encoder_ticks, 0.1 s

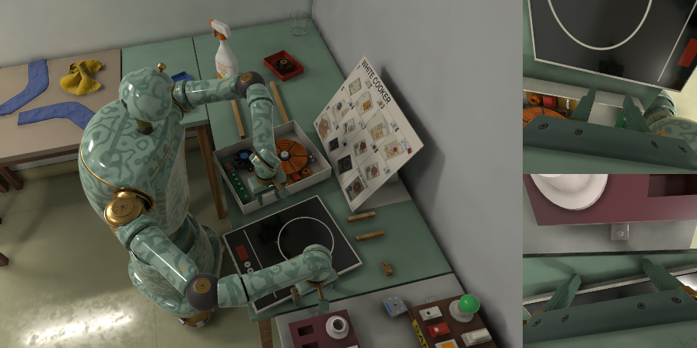R joints 99 42 -88 68 -127 105 -126, 634 -327 17, 4 -1 -100, -87 -49 -3, 110. L joints 121 1 -101 86 -104 101 -10, 476 -51 100, 2 4 -100, -87 -49 -3, 50. Torso joints 223. Base. Camera 570 -759 1159, -10 60 -79, 99 10 -5
3179,2522,1052,2825,600,3242,618,110,3428,2063,903,3025,869,3194,1936,50,223,0,0,2048

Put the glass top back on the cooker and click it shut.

3179,2524,1052,2830,599,3243,621,110,3394,2066,889,3034,854,3165,1956,90,223,0,0,2048
